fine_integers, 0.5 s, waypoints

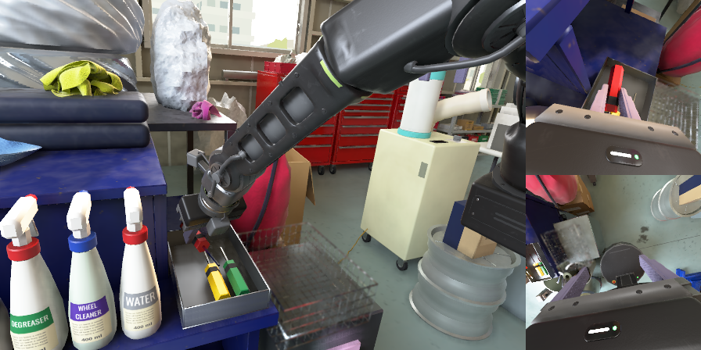R 390 38 1113, 0 0 -100, 0 -100 0, 110. L 392 631 770, 61 11 -79, 19 -98 1, 25. Camera -182 746 1120, 86 -38 -34, -38 -92 7
38957,3758,111342,31407,2,-17,11000,39217,63119,77041,-29054,-2797,-10078,2503

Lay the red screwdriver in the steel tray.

38917,3687,111324,31410,-1,-11,11000,39077,63421,76057,-29039,-2427,-10056,0
